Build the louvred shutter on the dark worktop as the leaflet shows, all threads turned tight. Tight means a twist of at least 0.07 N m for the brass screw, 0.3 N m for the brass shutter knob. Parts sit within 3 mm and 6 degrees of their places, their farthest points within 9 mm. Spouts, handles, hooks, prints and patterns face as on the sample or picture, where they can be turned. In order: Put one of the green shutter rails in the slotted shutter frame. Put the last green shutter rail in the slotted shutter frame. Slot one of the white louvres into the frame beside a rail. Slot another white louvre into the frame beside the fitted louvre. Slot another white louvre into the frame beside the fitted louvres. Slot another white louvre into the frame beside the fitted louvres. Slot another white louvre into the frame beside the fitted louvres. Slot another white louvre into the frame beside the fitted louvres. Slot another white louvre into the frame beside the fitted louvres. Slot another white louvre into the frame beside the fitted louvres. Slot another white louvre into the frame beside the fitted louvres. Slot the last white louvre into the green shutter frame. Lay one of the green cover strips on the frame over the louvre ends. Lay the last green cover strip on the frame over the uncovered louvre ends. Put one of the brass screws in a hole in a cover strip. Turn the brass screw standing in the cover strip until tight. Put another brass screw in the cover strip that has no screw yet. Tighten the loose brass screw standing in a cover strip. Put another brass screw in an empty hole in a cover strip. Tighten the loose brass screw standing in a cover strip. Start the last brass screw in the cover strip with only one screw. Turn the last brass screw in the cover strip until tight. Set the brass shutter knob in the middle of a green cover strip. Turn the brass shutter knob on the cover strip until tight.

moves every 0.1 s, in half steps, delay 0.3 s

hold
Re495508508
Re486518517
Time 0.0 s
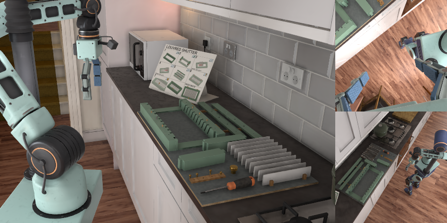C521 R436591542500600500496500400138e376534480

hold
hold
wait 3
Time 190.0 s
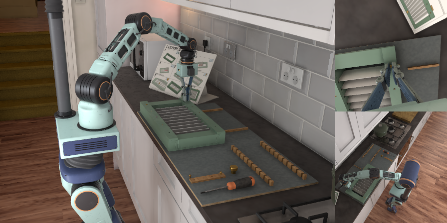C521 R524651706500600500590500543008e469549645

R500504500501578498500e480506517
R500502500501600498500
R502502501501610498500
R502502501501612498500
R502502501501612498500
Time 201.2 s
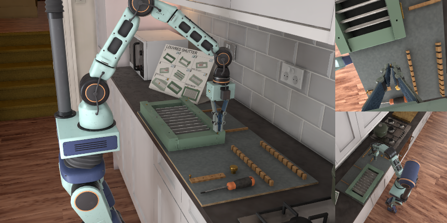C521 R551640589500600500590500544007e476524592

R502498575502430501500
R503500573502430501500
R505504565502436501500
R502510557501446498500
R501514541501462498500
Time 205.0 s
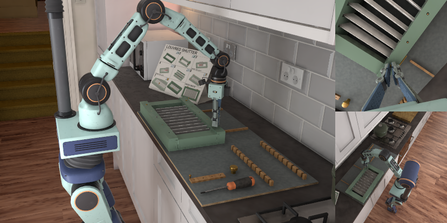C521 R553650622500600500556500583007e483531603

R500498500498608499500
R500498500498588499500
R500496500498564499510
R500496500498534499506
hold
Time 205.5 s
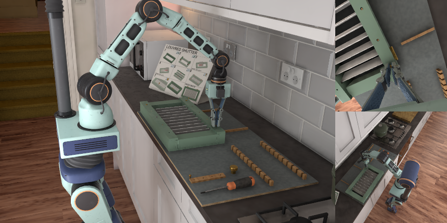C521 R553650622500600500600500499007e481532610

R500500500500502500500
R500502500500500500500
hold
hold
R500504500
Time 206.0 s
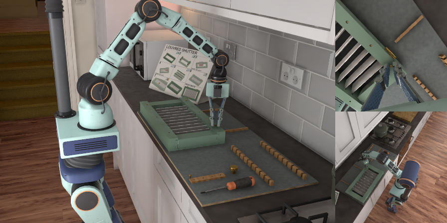C521 R553650622500600500599500484013e480532611

R500508500
hold
hold
hold
R505498498
R509494500
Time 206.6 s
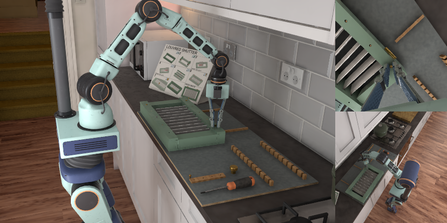C521 R553651622500600500599500484013e481532612

R507496508
R507496517
R500496518
R490496511
R485498494
R491500482
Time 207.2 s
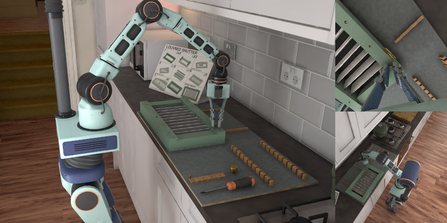C521 R554650623500600500599500484013e481533612

R492500476
R493500474
R501500480
R509500491
R512500506
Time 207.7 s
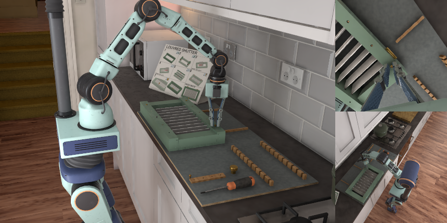C521 R552650621501600500599499484013e480531610

R509500518
R508500524
R507500526
R499500520
R488500510
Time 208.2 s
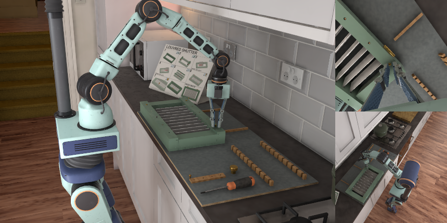C521 R554650621499600500599501484014e481533611

R488500494
R491500482e494496499
R491500473
R493500474
R501500480
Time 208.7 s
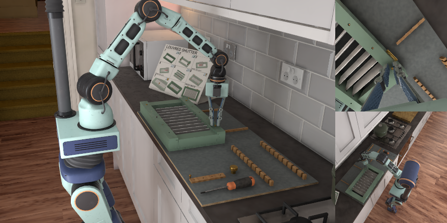C521 R553650623500600500599500484014e480532612

R511500492
R514500507
R509500518
R508500524
R507500526
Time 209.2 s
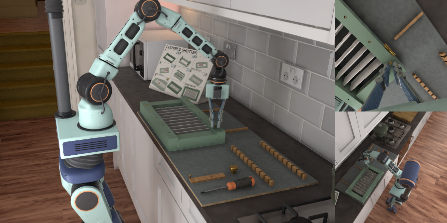C521 R553650619500600500599500484014e481532611

R498500517
R489500508
R488500494
R493500483
R491500473
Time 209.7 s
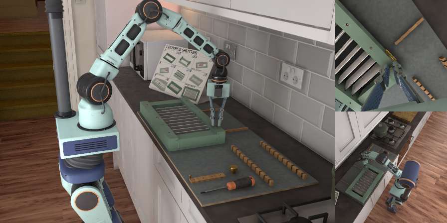C521 R553650624500600500599500484013e480532613

R493500474
R501500480
R511500492
R512500506
R509500518
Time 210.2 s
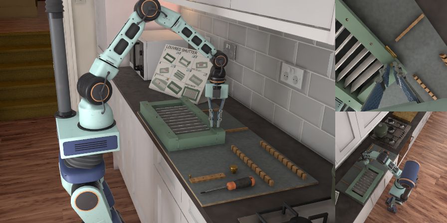C521 R552650620500600500599500484013e480531610

R508502524
R507504526
R494504520
R485504512
R487504495
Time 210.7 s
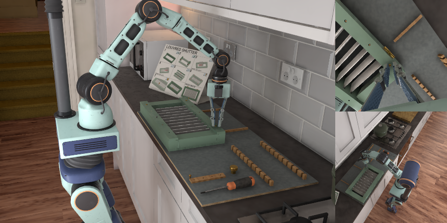C521 R554650622500600499599500484013e481533612

R493500483
R493502474
R494504472
R504504479
R513504489
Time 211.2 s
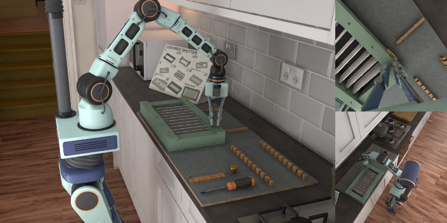C521 R552650622501600500599500484013e479531611

R515502506
R507500517
R502500517
R497502510
hold
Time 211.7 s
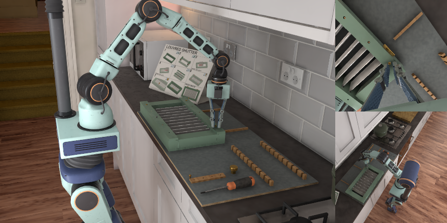C521 R553650620499600500599501484014e481532611

hold
hold
hold
R503500499
R507500499
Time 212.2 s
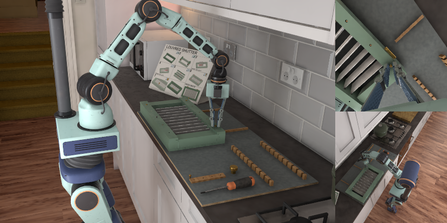C521 R553650622500600500599500484013e481532611

R509500509
R507502517
R497502519
R487504511
R487502495
R492500480
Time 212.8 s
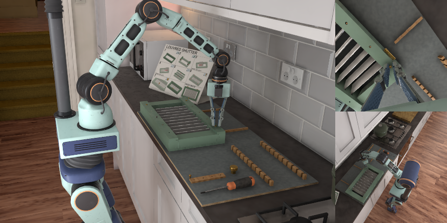C521 R554650624500600500599500484013e481533612

R490500475
R493500474
R503500481e504502502
R511500492
R512500508
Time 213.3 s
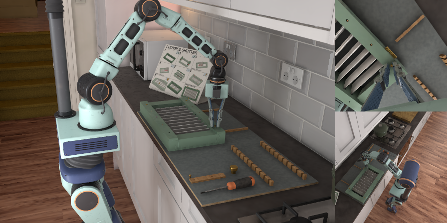C521 R552650620501600500599499484013e480531610

R507500517
R508500524
R507500526
R500500518
R489502508
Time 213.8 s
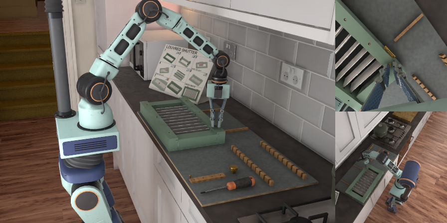C521 R554650622499600500599501484014e481533612

R486500493
R491498482
R492498476
R493500474
R504502479
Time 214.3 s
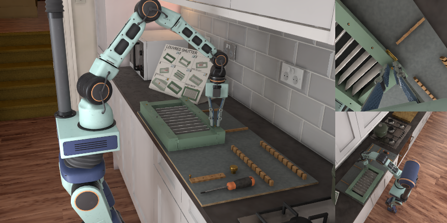C521 R553650623501600500599499484014e480532612

R513502489
R512500506
R507500517
R501502516
R495504509
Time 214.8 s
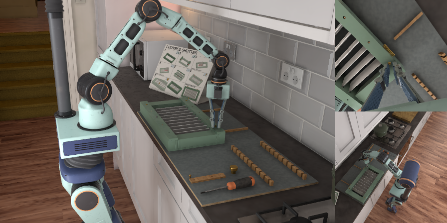C521 R554650620500600500599500484013e481532611

hold
R498502504
hold
hold
R500502500500500500503
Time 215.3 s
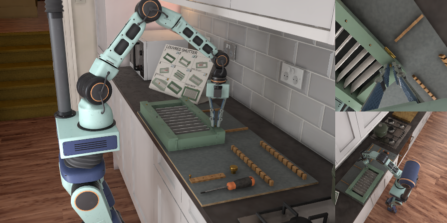C521 R553650621500600500599500484013e481532612

R498502499
hold
R500502500
R500504500
R500504500500500500484
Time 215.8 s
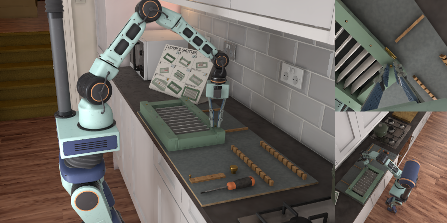C521 R553651622500600500599500484016e481532612

hold
hold
hold
hold
hold
R500502500500504500500
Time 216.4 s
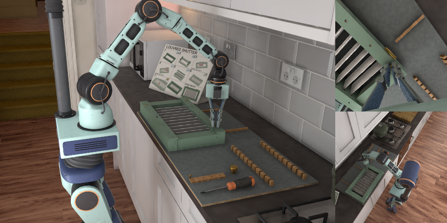C521 R553651622500600500599500484008e481532612

R500502500500524500500
R500502500500550500500
R500502500500582500500
R500500500498604499500e489510535
R500500500498616499500
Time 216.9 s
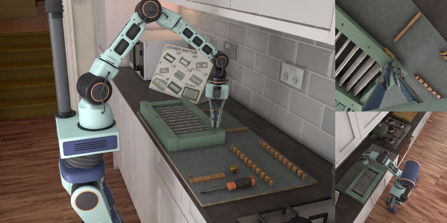C521 R553651622500600500594500466007e481533613

R500500500498618499500
R500500500498616499500e488516541
R500500500498616499500
R500500500498616499500
R500500500498618499500
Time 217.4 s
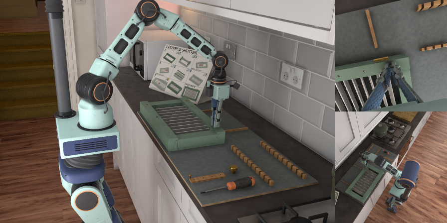C521 R553651622500600500517501402007e478536622

R500498500498618499500e489522544
R500498500498616499500
R500498500496616498500
R500498500498618499500
R500498500498620499500e492530537
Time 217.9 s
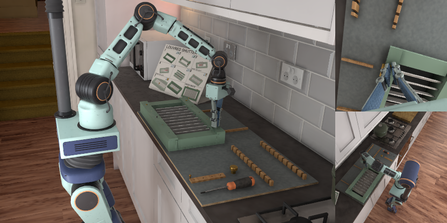C521 R553651622500600500415500448007e476541632

R500498500501616498500
R500498500499594497500
R500498500500568500500e497522523
R501498498500538500500
hold
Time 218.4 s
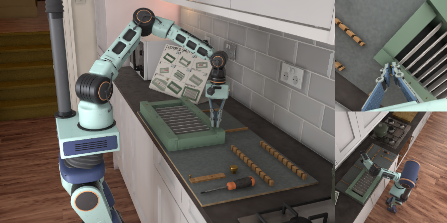C521 R553651622500600500409500541008e474548641

hold
R500500500500550500500
R500502500498592499500
R500504500498568499500
hold
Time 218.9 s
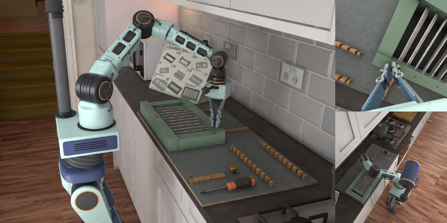C521 R553651622500600500422500563008e474551643

hold
hold
R498502499500550500500
R498502499501590498500e498530521
R500502500500568500500
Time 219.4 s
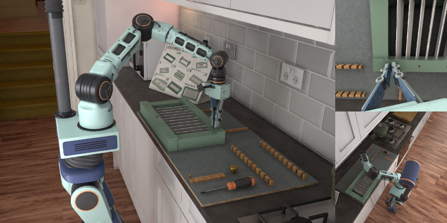C521 R553651622500600500447500585007e473553646

R500502500500526500500
hold
hold
R500502500500502500511
hold
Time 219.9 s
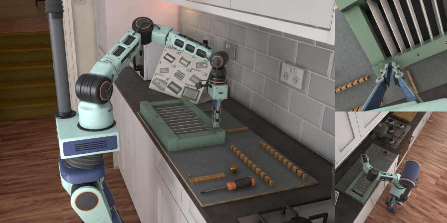C521 R553651622500600500484500599007e473557648

hold
hold
hold
hold
R500500500
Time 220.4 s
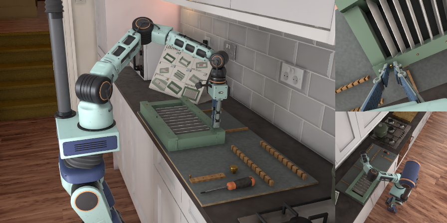C521 R553651622500600500485500599018e473557648

R500490500
R497478496500494500507
R495466488500486500500
R489468474500474500500
R483474458500458500500
R479484444499444502500
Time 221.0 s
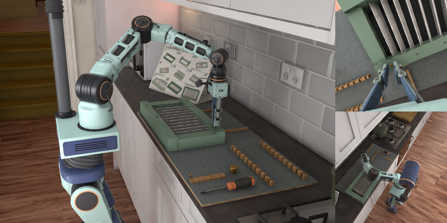C521 R552646620500600500478500597018e472554647

R475494435499434502500e501462467
R473502430499430502500
R473502430500430500500
R473502430500430500500
R471502429499428502500
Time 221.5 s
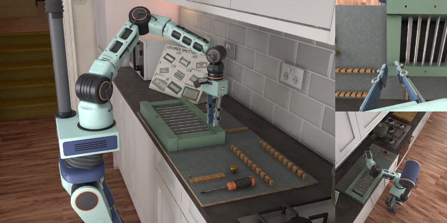C521 R547643605500600500433500574025e471543638

R473502430499428502500
R473500430499428502500e503468450
R473500430499428502500e501472449
R472502432499430502500e502472445
R473502430500430500500e501472442
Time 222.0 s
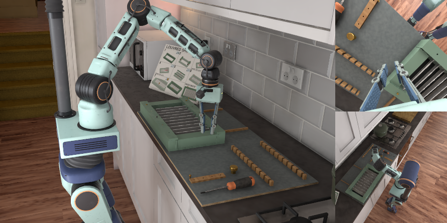C521 R539644585500600500401500516025e472532624

R473500430500428500500
R473502430499428502500
R473502430499428502500
R473502430500428500500
R473500430500428500500
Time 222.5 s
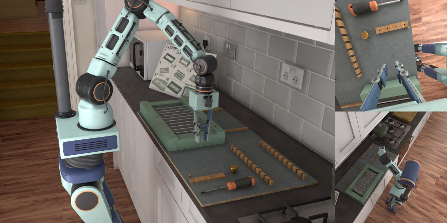C521 R532644566500600500413500451025e472525607

R473500430499430502500
R473502430499430502500
R474504433500432500500e501496458
R476508438500436500500
R480520451500448500500
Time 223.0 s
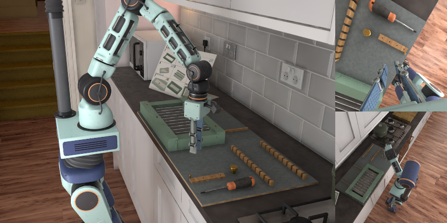C521 R525645547500600500463500407025e472521591

R486534466500464500500
R492542480497478501500
R497544492497490501500
R499540497
R501526498
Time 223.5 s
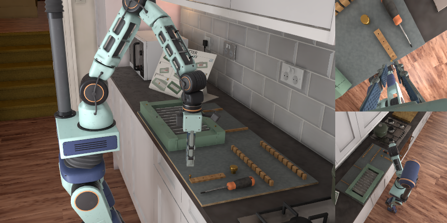C521 R520651535500600500505500400025e476523583

R500514500
hold
hold
hold
R500502500500500500493
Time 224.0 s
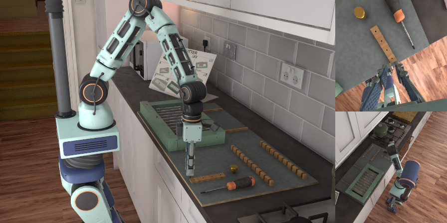C521 R520658534500600499506499400025e480526582

R502506501
R502510501
R501512503
R503514504501500498500
R504514502
R502510501
R502506501500500500482
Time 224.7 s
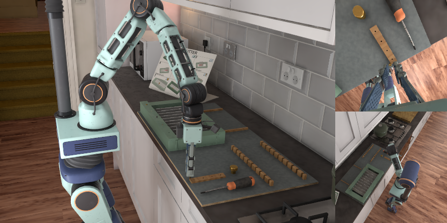C521 R521660535500600500506500400018e482527581

hold
hold
hold
hold
hold
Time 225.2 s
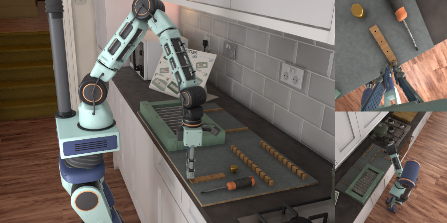C521 R521662535500600500506500400008e483528581

R499498502
R499490502
R500478500
R500458500
R500440500
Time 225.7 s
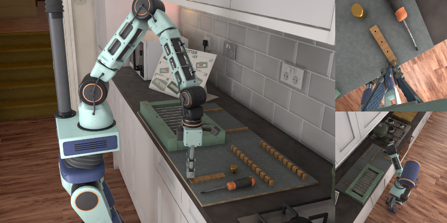C521 R521662535500600500506500400007e482527581

R498430504502496501500
R498428508502488501500e452474514
R494442520500474500500
R492460534499460502500
R488480545499444502500
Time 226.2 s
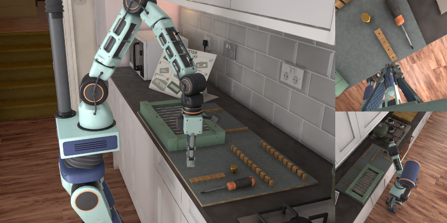C521 R521647535501600500508500400007e471521584

R486494554502432501500
R484498557502428501500
R485498560500428500500
R485500560500428500500
R485500560502426501500
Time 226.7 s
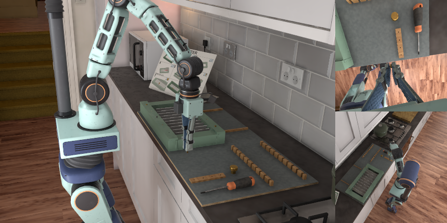C521 R517639548500600500560500420007e458515584

R483500559502426501500
R483500559502428501500
R484500557502428501500
R484498557502428501500
R483498559500426500500
